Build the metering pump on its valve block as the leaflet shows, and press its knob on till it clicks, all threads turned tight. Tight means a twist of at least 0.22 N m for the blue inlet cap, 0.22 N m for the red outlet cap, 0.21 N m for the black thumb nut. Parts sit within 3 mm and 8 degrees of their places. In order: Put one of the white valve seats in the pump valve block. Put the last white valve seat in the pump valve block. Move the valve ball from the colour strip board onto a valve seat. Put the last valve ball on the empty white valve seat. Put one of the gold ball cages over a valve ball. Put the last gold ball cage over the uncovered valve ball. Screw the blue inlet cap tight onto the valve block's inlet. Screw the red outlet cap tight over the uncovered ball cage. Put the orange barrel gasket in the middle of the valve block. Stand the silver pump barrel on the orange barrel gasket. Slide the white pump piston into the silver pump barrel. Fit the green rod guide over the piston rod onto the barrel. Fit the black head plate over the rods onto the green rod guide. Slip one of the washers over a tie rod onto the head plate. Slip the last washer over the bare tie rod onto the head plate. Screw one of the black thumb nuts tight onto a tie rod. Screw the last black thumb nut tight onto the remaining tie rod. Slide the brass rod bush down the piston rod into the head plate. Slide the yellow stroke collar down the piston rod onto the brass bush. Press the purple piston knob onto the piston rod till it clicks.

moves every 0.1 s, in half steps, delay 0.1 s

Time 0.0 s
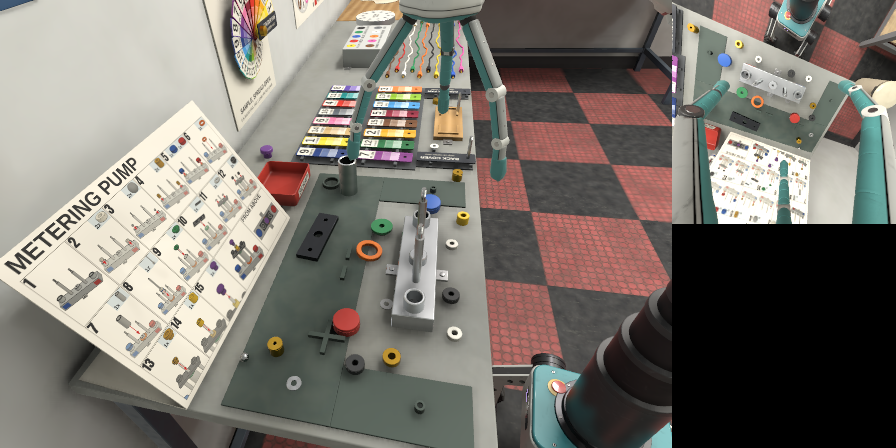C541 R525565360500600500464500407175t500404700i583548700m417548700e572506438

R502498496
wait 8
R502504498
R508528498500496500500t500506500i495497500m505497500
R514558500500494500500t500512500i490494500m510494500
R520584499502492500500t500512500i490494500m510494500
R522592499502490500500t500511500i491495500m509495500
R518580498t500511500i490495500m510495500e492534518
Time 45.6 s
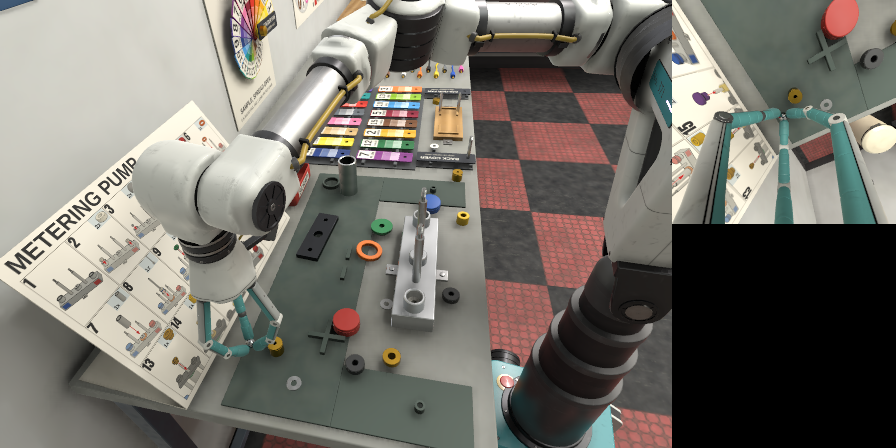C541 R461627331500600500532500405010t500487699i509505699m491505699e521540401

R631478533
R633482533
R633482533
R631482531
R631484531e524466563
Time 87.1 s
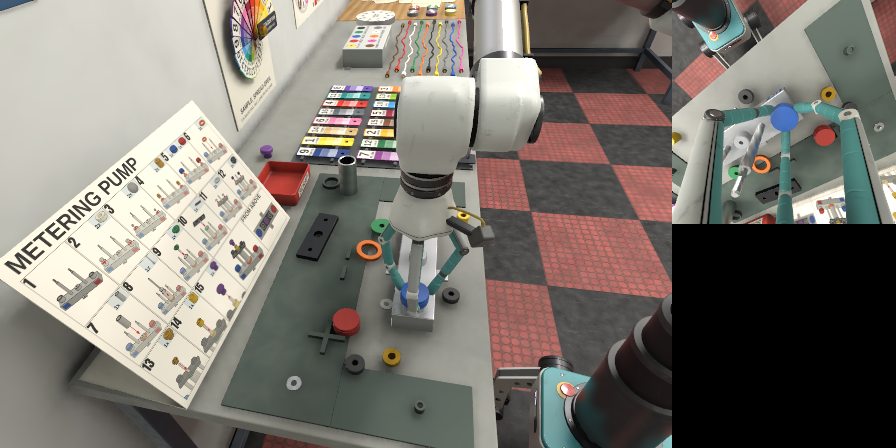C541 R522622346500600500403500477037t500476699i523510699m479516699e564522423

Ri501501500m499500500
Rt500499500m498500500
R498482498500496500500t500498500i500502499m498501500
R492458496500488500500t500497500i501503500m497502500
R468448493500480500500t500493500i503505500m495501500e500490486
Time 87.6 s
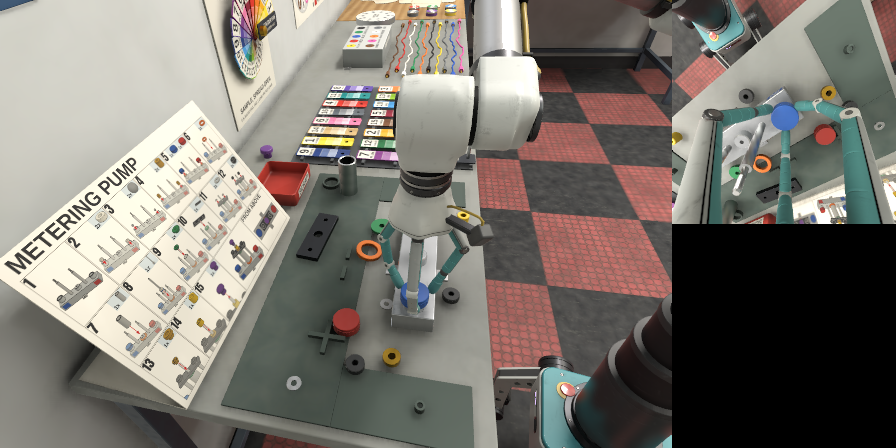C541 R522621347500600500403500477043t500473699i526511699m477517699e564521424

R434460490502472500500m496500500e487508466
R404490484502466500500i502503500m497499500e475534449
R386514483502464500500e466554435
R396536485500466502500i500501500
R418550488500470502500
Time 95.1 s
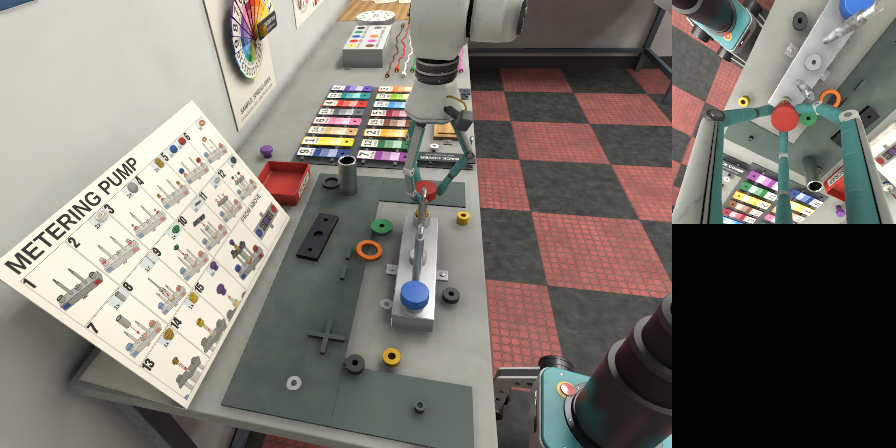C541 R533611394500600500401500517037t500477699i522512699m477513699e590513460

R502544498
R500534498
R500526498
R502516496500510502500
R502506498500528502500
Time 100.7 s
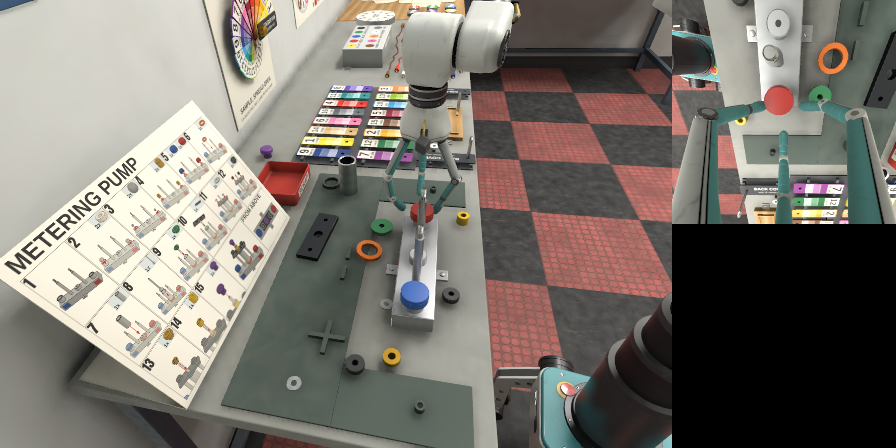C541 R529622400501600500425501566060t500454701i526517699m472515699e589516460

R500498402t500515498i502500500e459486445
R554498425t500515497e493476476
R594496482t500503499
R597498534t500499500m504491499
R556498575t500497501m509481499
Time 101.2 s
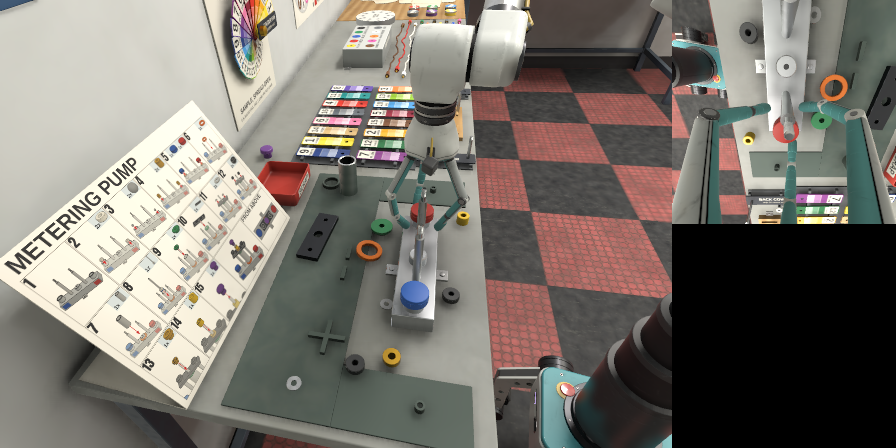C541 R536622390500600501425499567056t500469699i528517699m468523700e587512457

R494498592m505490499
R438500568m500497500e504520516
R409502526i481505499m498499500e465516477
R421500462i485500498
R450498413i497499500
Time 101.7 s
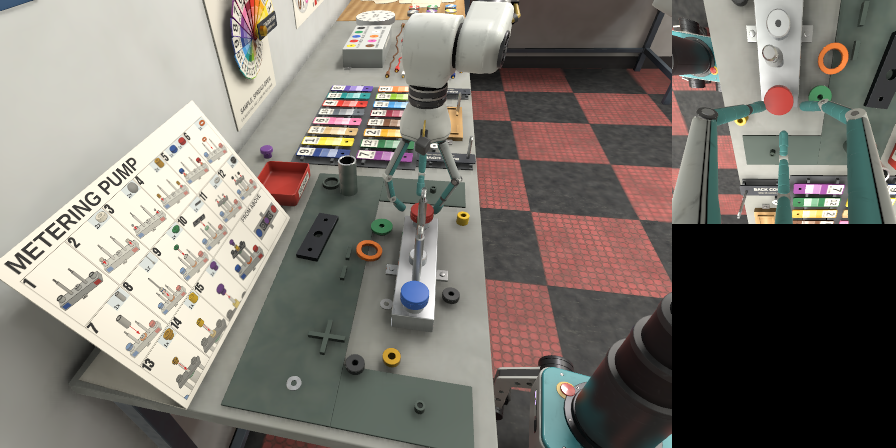C541 R529622400501600500425501567060t500454701i527517699m472515699e588515460

R500498402t500515498i502499500m499501500
R554500425t500515498e494482480
R594496482t500503500e535480525
R597496534t500499501m504491500e563484558
R556498575m508481499e566502568
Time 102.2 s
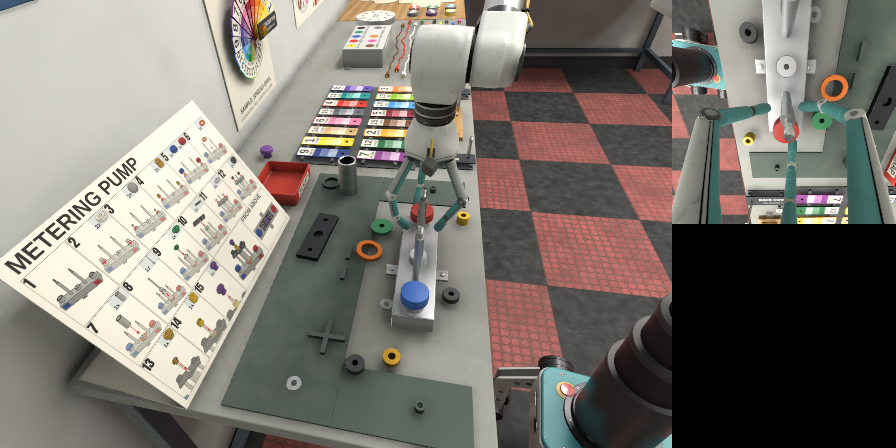C541 R534622389500600501426499567060t500470699i528516699m465531700e585513454

R494498592t500498500m505490499e549514557
R438502568i492502500m500497500e504522518
R409502528i481506499
R421500462i484501498m499502500
R450496413i498500500m499501500
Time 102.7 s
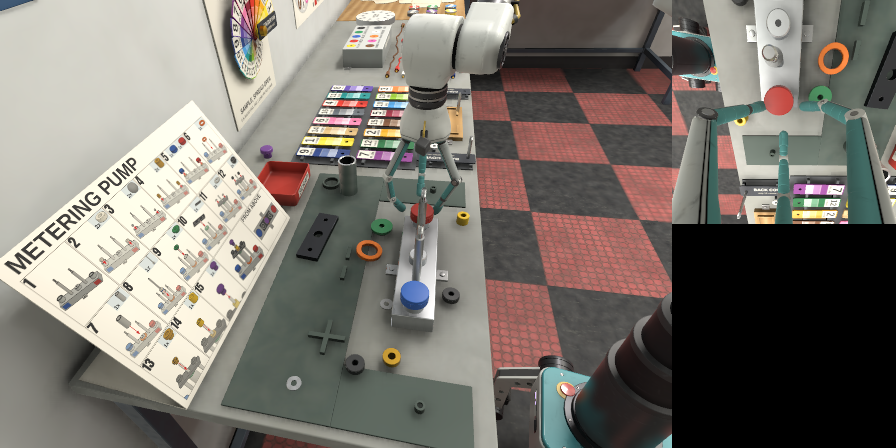C541 R531622401501600500425501567057t500459700i528517699m472515700e591514462

R498496398t500514499e459488447
R550500421t500516498i504499501e491478476
R592498480t500504499e535476523
R597498534t500499500m505490499
R558498577t500497501m504478499
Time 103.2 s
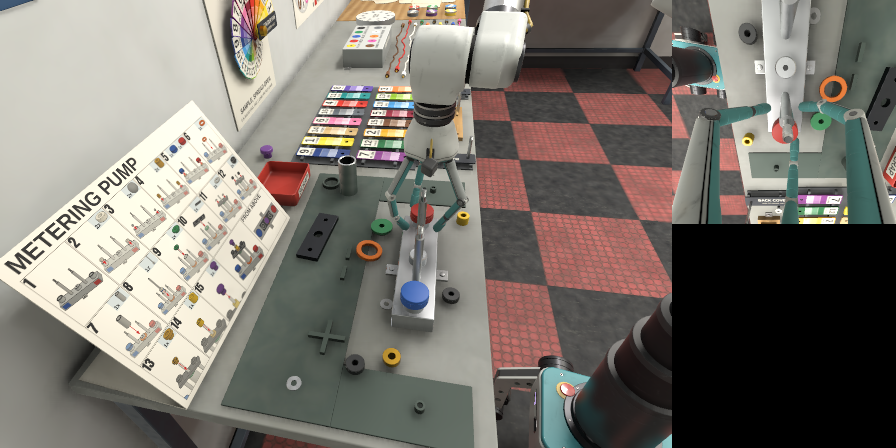C541 R533622388499600501425499566061t500470699i528516700m470538700e584512453

R504496588m505483499
R463500545t500499500i493502499m500496500
R454500491502496498500i482508499m498500501e471506477
R469500467502470498500i477508498m498504500
R485498466502436500500i487501498
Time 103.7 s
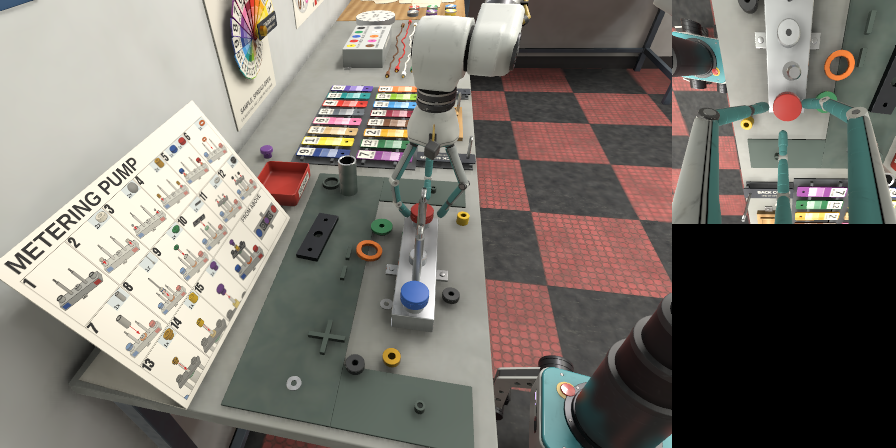C541 R534622397500600500424500565053t500467699i530517700m472515700e591514461

R496496484500410500500i498500500
R500498496500402500500i504499501e498520510
R500498498500426500500
hold
hold
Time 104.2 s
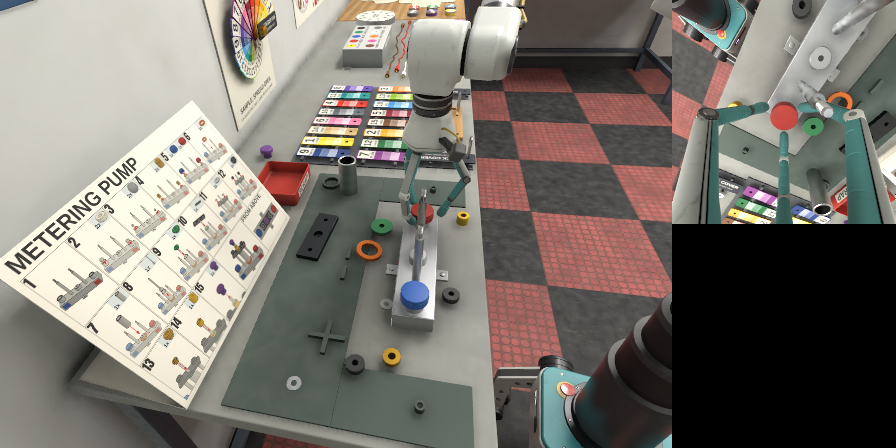C541 R532622394500600500401500515052t500467699i527516700m471517699e588516459

hold
hold
R500498498500502500500t500502500i498498500m502499500
R500498498500504500500t500505500i496497500m504498500
R502498498500508500500i496498500
R502498498500512500500t500505500i495498500m504498500
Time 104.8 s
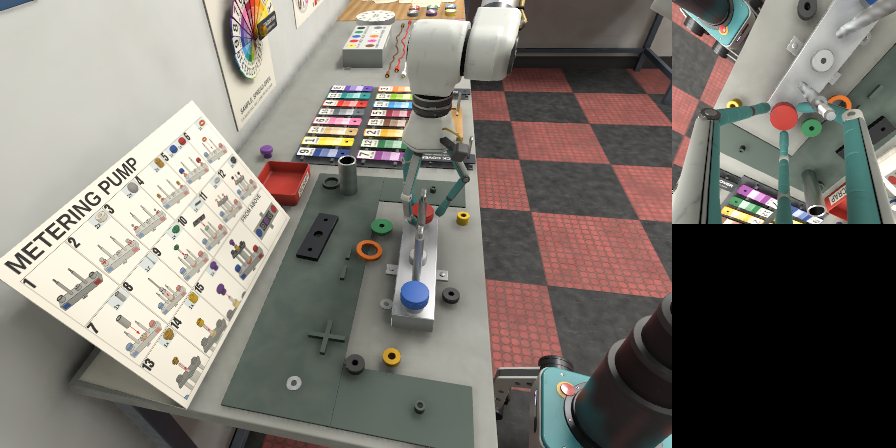C541 R532622394500600500401500514045t500472699i524514699m474515699e587517459

R502498498500518500500t500505500i495498500m504498500
R502498498500524500500m504498500
R500498498500536500500t500499500i500500499m504498500
R500498498500546500500t500504499i494497498m504497499
R500498496500554500500t500510497i486494496m510492497
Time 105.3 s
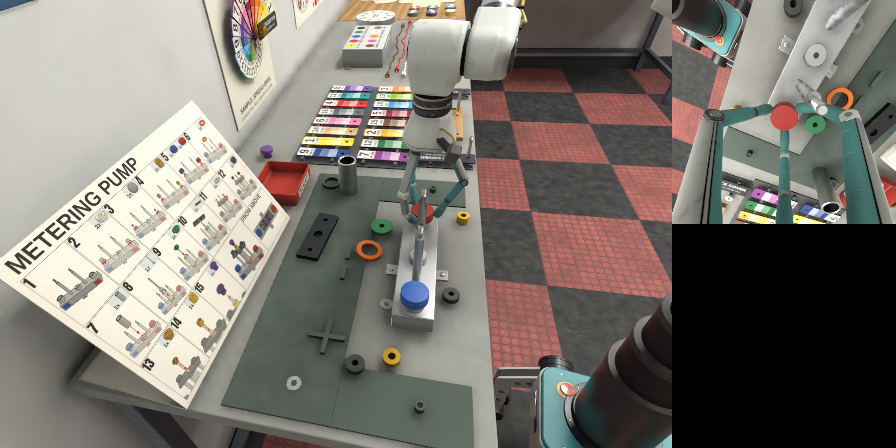C541 R532622394500600500405500530041t500473700i524513700m478514700e588516459

R502498496500558500500t500516495i480491494m515489494e500488492
R502496496500560502500t500516495i477491493m516487494
R500496496500560502500m515485494
R500496498502560502500i476494493m513482494
R500496498500556500500i475497493m511480494
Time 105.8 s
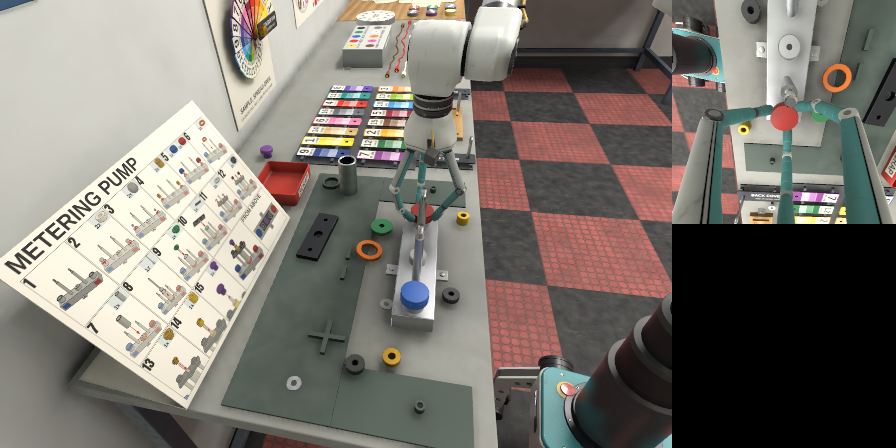C541 R532622394500600500424500565037t500476699i524508699m482517699e588514458

R500496498500544500500
R502498498500490500500i474500493m510479494
Rm509477494
R502498498i473501493
hold
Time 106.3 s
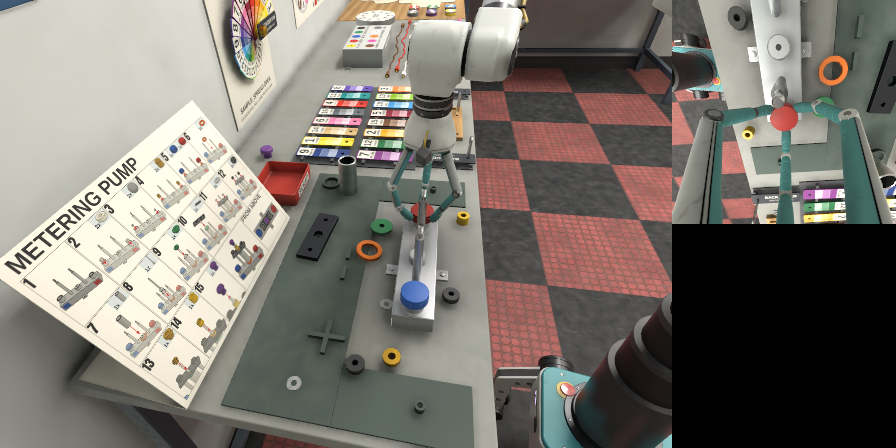C541 R532622394500600500430500571037t500475699i522510699m480515699e588514458

hold
Rt500510498i485497497m510488497
R502496500t500502499i497500499m502497499
Rt500499500i501500500m499500500
R502492498t500499500i501501500m498500500
R502472498500510502500t500499500i500502500m498500500e512482500
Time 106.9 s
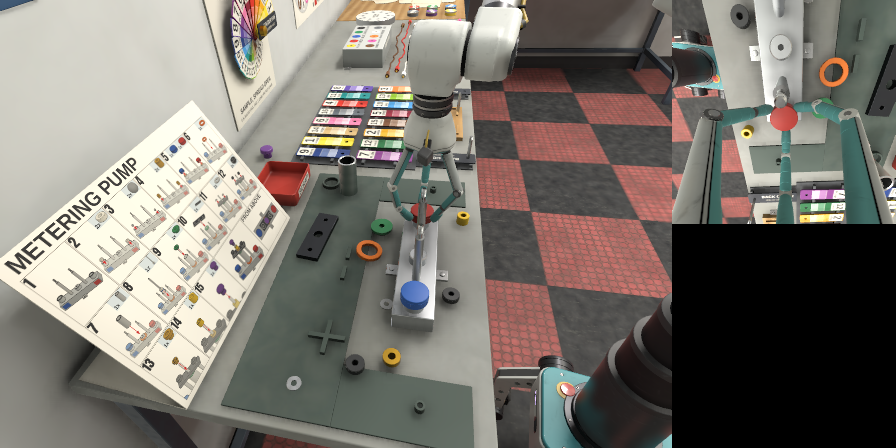C541 R532622394500600500429500570040t500474699i524510699m479516699e588514458

R500446500500520504500t500498500i501502500m498501500
R486430510500532506500t500493500i506505500m494503500
R469430523498538506500t500490500i508506500m491503500
R445458539498542506500i506506500
R427492550498542508500t500496501e500504504
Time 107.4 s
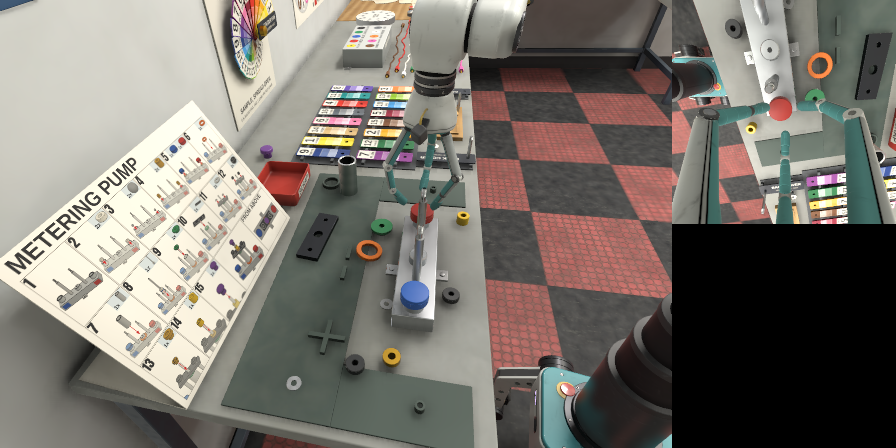C541 R530613396497600500440498580054t500466699i530515700m472518699e592509458

R417522550500544508500
R415536538500544508500
R426542500500544508500
R443544457498542510500
R464542419500542510500
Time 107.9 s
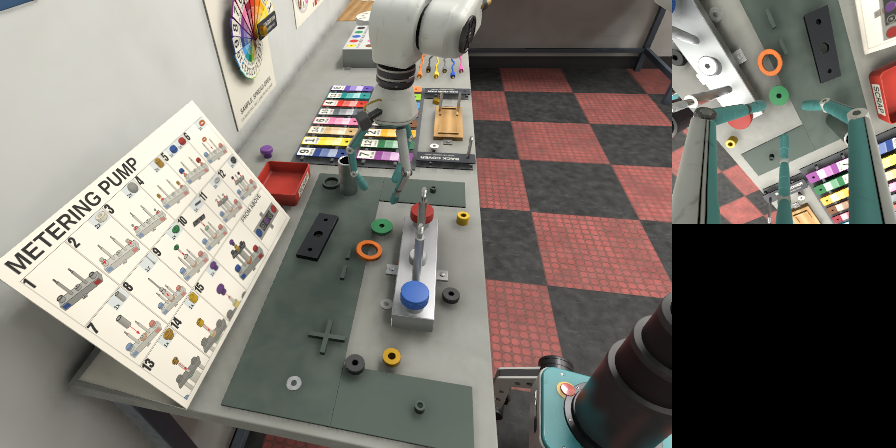C541 R514616404493600500468497595062t500462700i532518700m468519699e588512457

R478536401500542510500e446502431
R486532400500540508500e452498431
R490530412498534508500e458500437
R497530444498524506500
R503532474
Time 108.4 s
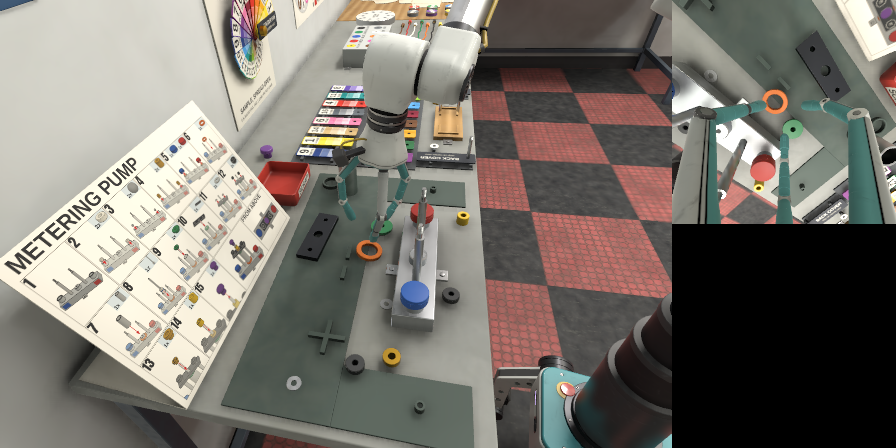C541 R507624387487599503497496600062t500462700i532518700m468519699e577512443

R506526496
R506518502
hold
hold
hold
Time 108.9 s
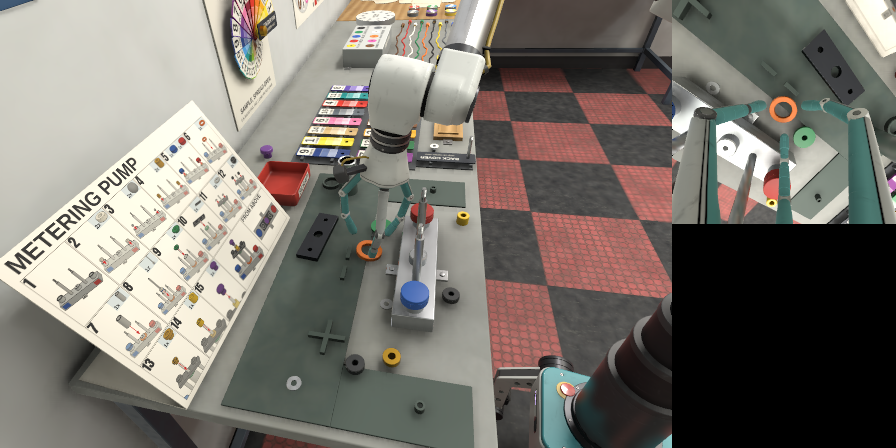C541 R508629385486599503502497600062t500462700i532518700m468519699e575514441

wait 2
R498518496
R496536494502500502500
R494540494
R494530496
R498514498500500502500
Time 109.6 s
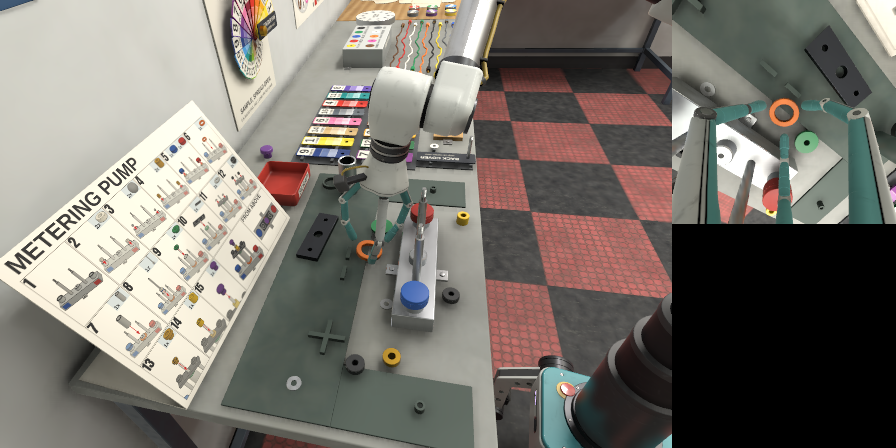C541 R507634384486599504502497600062t500462700i532518700m468519699e573517440

hold
hold
Rm499500501
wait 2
Rt500506500i496498500m504497500
hold
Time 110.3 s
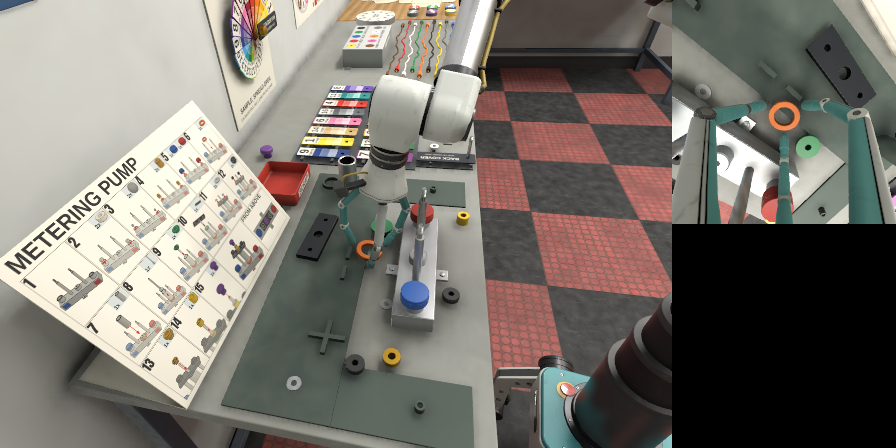C541 R507635384485599504502497600060t500464700i532518700m469519699e572518440

Rt500506500i496498500
Rt500506500i496497500m504497500
Rt500506500i496497500m504497500
Rt500506500i496497500
Rt500503499i497498499
Rt500507498i492495498m508495498
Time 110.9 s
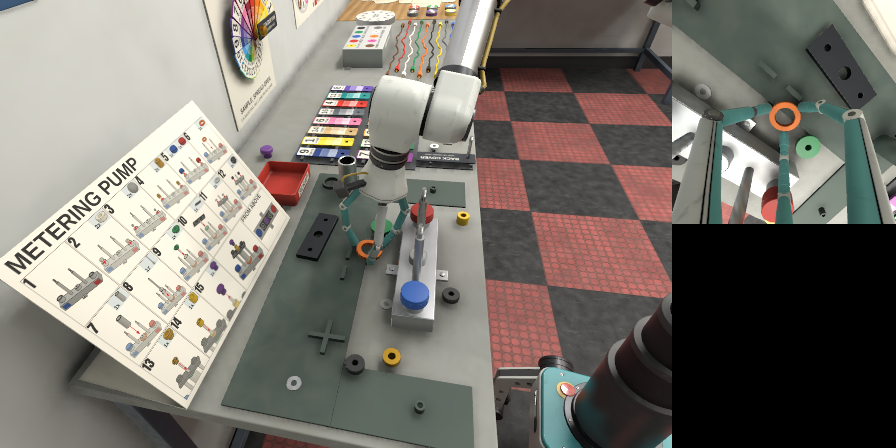C541 R507635384485599504502497600047t500472700i527515700m473516699e572518440

Rt500511496i486492496m513492496
Rt500512497i485492496m515491496
hold
hold
R500476498i486491496
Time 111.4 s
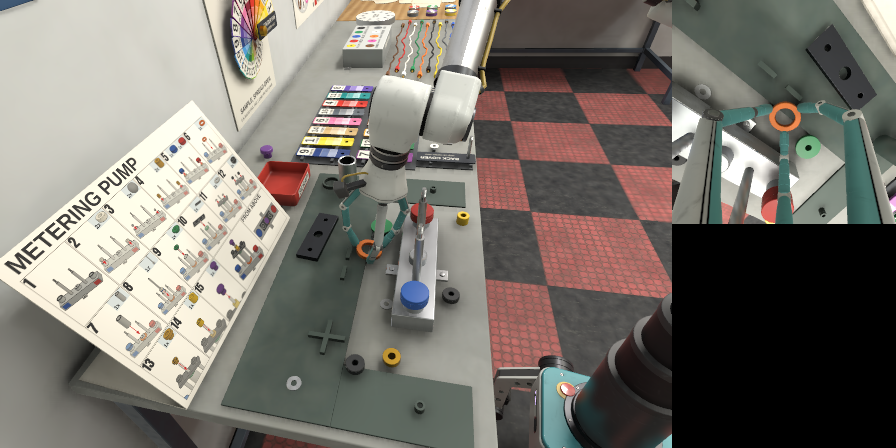C541 R507635384485599504502497600045t500474699i525515699m474515699e572518440

R500450498e512474500
R500414498e526456507
R504392496500498500500t500511497i486490496e530448505
R506372494500492496500e534448509
R514364490500484492500e532452505
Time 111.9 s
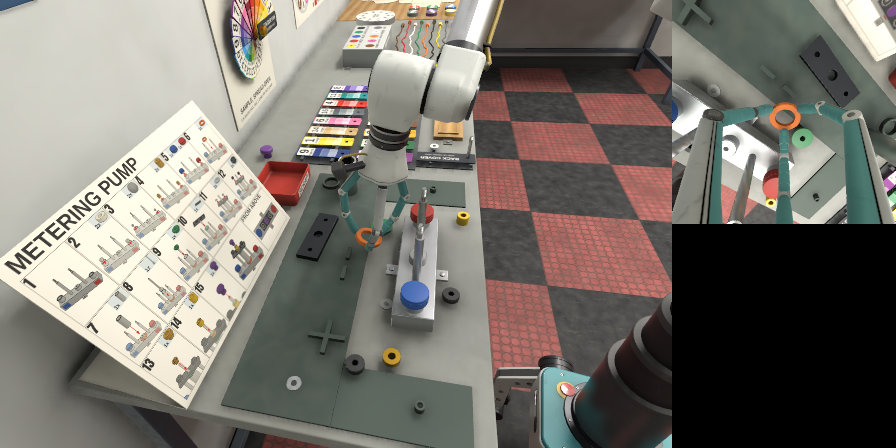C541 R507622384484599503502497600041t500475699i524515699m477514699e577510441

R531368475500476486500i486489496e530456503
R553378459500470484500e526460497
R573392444500466482500e522464493
R582412436500464482500i487488496m512493497e516470490
R579464440500468484500e504488490
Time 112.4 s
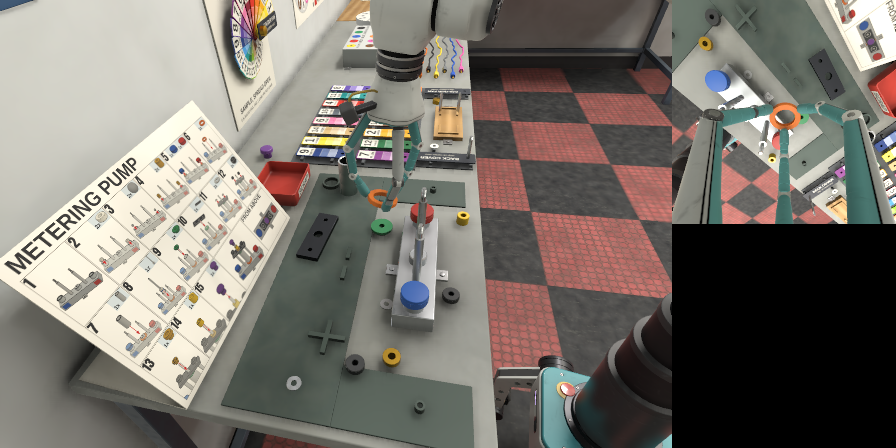C541 R514599379492600501485498599041t500475699i524515699m477514699e583502441

R567520448500476486500e488508490
R545578465500486490500e474530495
R522608481e466544497
R508614494e466548499
R502602498
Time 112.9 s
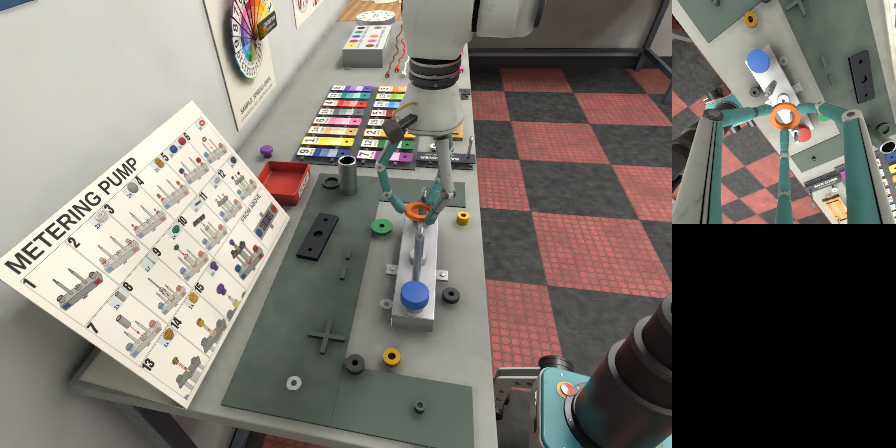C541 R527603370500600500469500595041t500474699i525514699m477514699e580503439

R502576498
R502554496
R502534498
R502520498
R502510498
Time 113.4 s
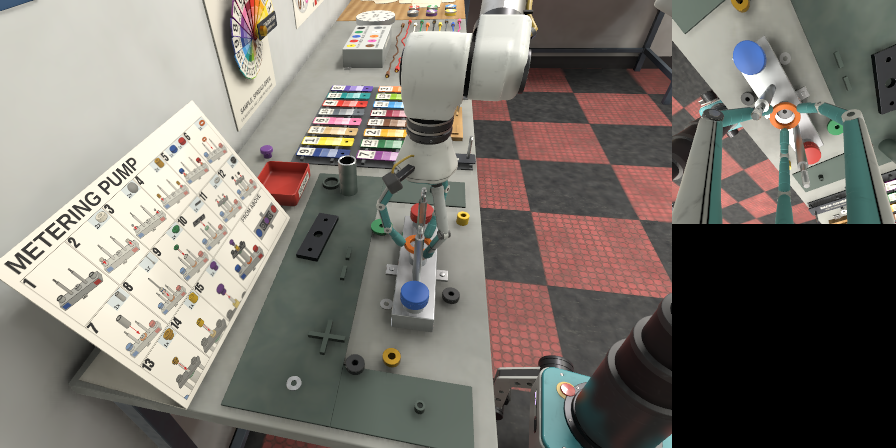C541 R527619370501600500469500595041t500474699i525514699m477514699e576510438

hold
hold
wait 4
R500500496
hold
hold
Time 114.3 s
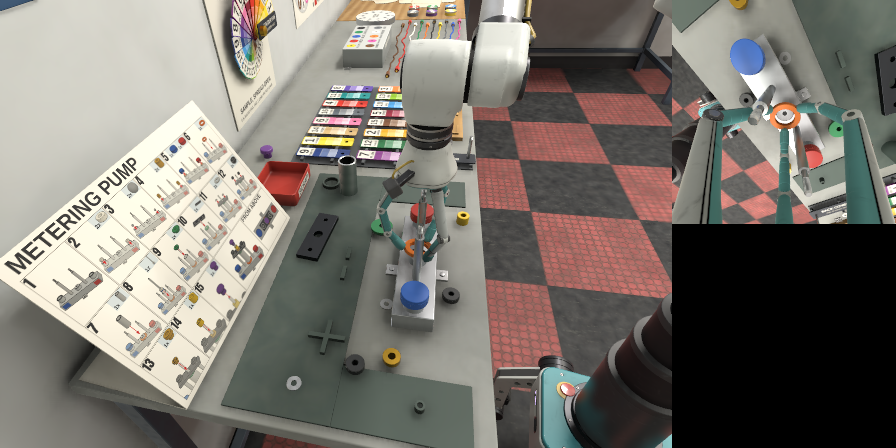C541 R527621370500600500469500595041t500474699i525514699m477514699e575511438

R502478498
R502452498
R502418498
R502396498e530456503
R500374496500502500500e536446499
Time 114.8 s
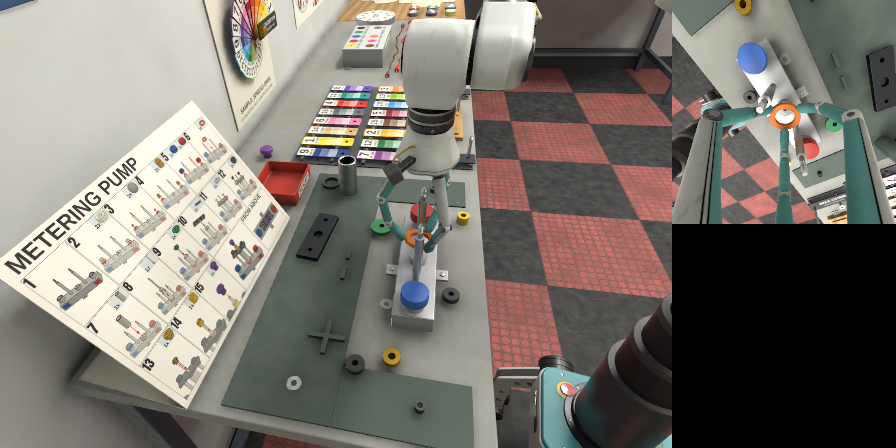C541 R527613370500600500469500595041t500474699i525514699m477514699e577508439

R500362496500506500500
R498354496500510500500t500510498i487488496
R490360494500514500500
R456400489500514500500
R418450482502514498500
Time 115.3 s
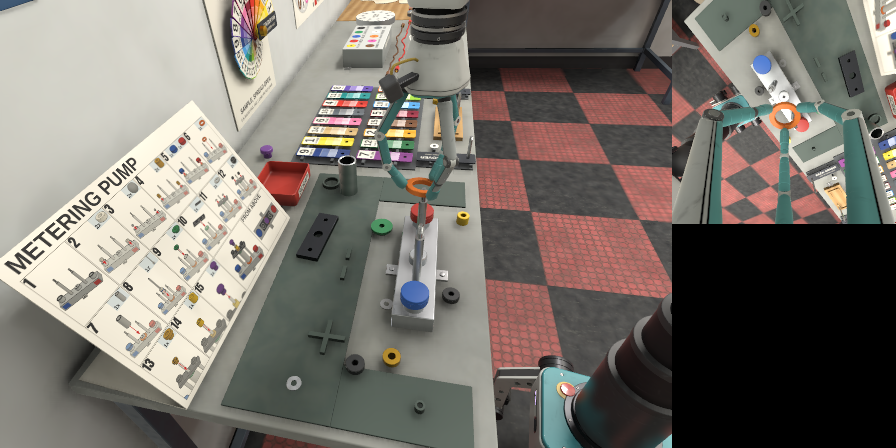C541 R526585370499600499475500597041t500474699i525513699m478514699e585497439

R385504477502514498500e438532429
R371538473502514498500e428550422
R369554473502514502500m510492497e426562418
R371560473500514502500e428574416
R371564475500516502500
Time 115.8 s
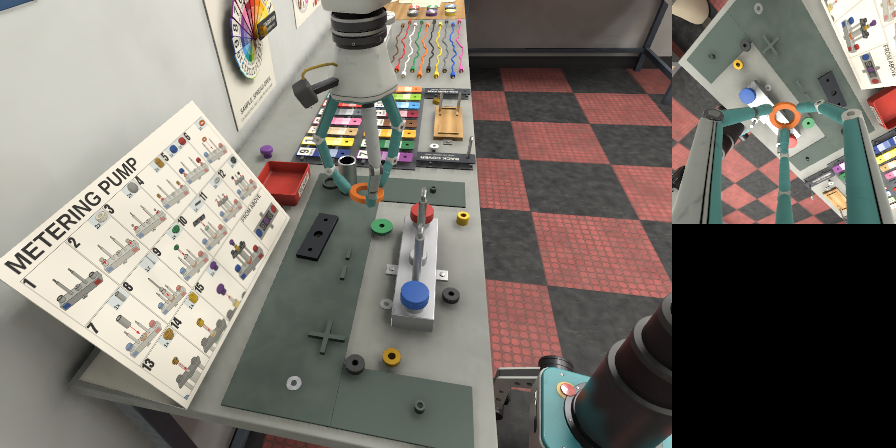C541 R503588365501600500485500599041t500474699i525513699m478514699e574503425

R375568477500516504500
R393584481502516504500
R418604484502514504500
R450626489500514502500e465588453
R476636495500514504500
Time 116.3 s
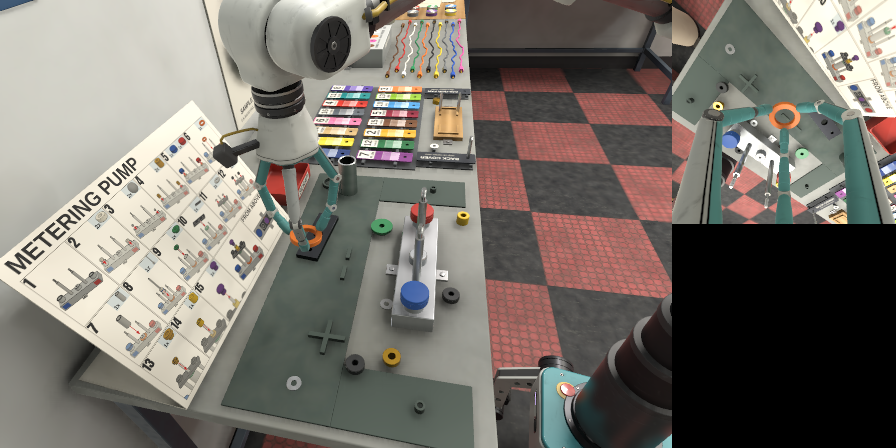C541 R480605361501600500496500600041t500474699i525513699m477514699e561521406

R494634498
R502622498i486490495m510492496
R502600498500502502500
R502576498
R504546498e492530492
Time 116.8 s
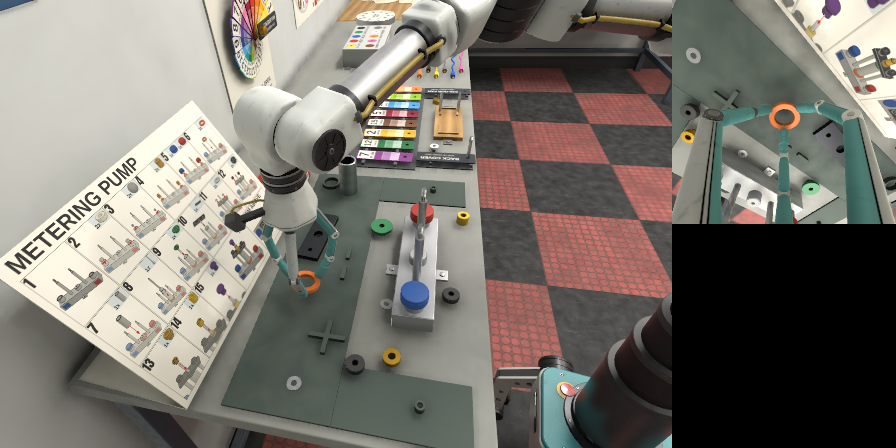C541 R478630361500600500501500600041t500473699i525514699m477513699e557535405

R504526500e498512494
Re498506494
hold
Rt501512497i487490496m509494498
R502506498
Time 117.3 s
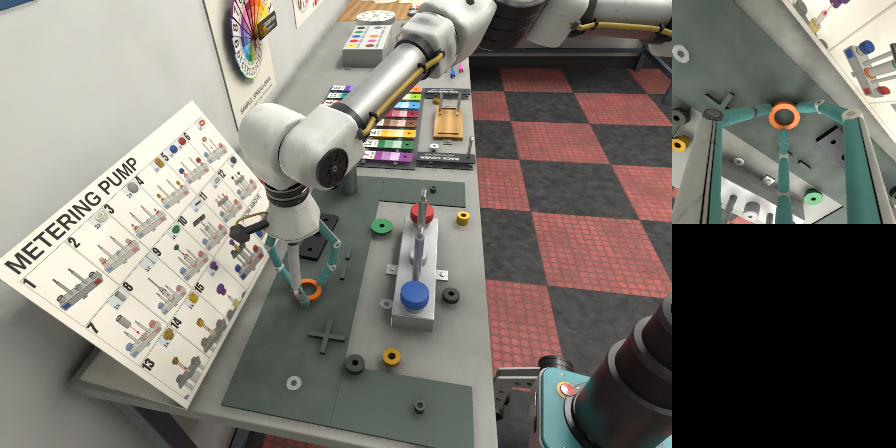C541 R478634361500600500501500600042t500473699i525513699m477513698e556538404

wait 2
Rt500506499i493495498m505497499
R502504498t500499500i500500501m501500500
Ri501500500m499500500
R502500498t500499500i501501500m498501501
R502484498t500498500i501501499m497502501
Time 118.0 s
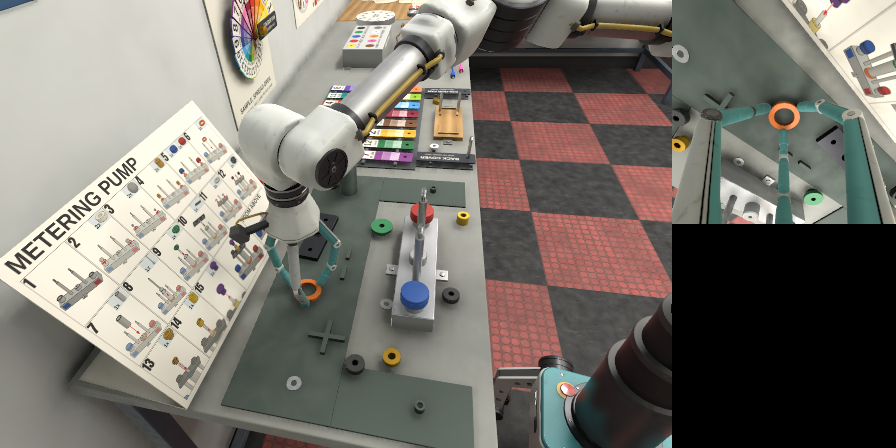C541 R478635361500600500501500600044t500471700i527514699m477513697e556538404

R500464496t500498500i502501500m496502501
R496446496t500492500i506504500m491506501
R494440496i505503500m494504501
R498466498t500495500i503503500m495503501
R506498502
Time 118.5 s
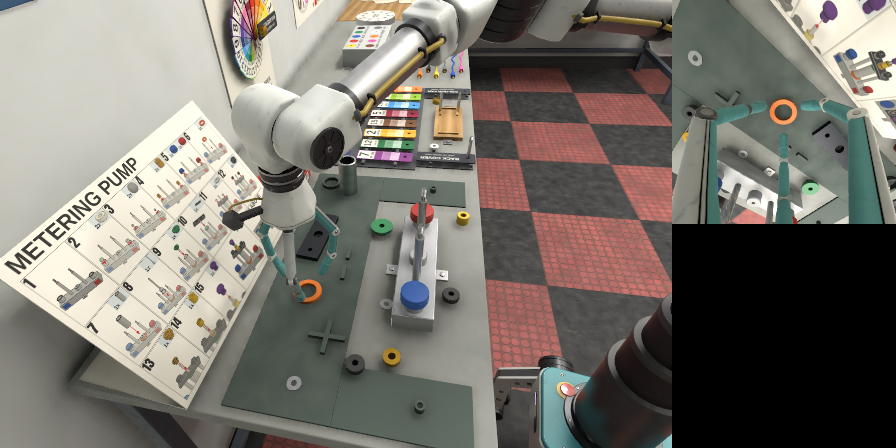C541 R477626361500600500501500600061t500463700i532518699m469518699e557535404

R508516502
R508516502
hold
hold
hold
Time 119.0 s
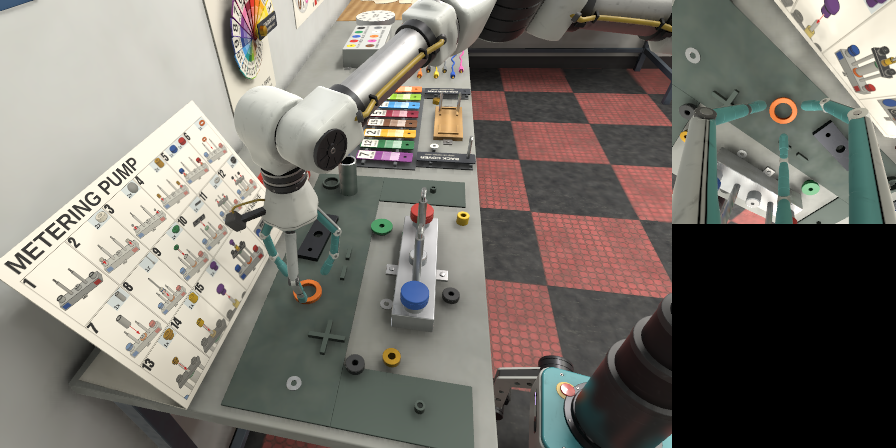C541 R478629361500600500501500600061t500463700i532518699m468518699e557535405

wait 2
R504514498
R504528498e496516492
R504538498
R502532496
R502522498
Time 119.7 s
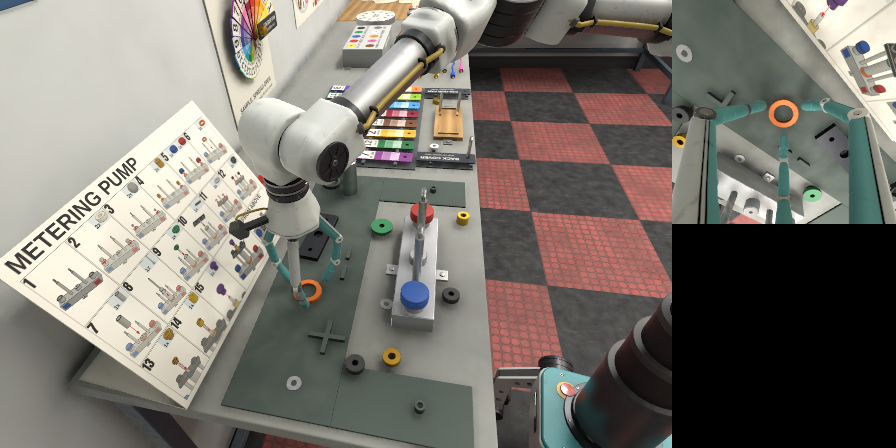C541 R478634361500600500501500600061t500463700i532518699m468518699e556537405

R502512498
hold
hold
Rt500503500i498499501m502499501
Rt500505500i496498501m504498501
hold
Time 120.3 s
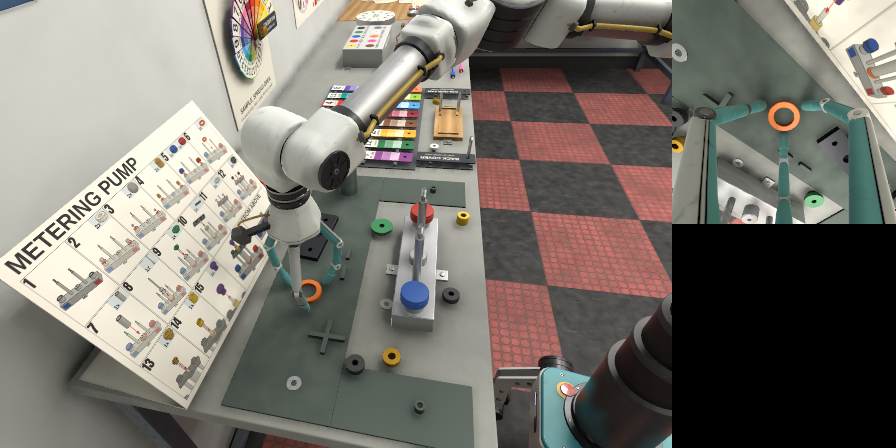C541 R478635361500600500501500600060t500464700i531518699m468518699e556538404

R502504498t500505500i495497500m505498500
Rt500505500i495497500m505498500
Rt500505500i495497500m505498500
Rt500505500i495497500m505498500
Rt500501500i495497500m505498500
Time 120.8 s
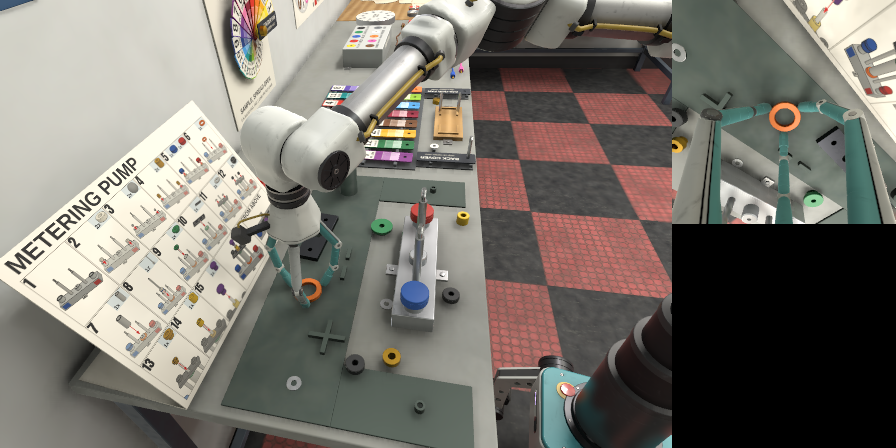C541 R478635361500600500501500600048t500471700i527515700m472516700e556538404

Rt500503499i495497499m505497499
Rt500507498i490494497m510494497
Rt500512497i485492496m515492496
Ri485492496
hold
hold
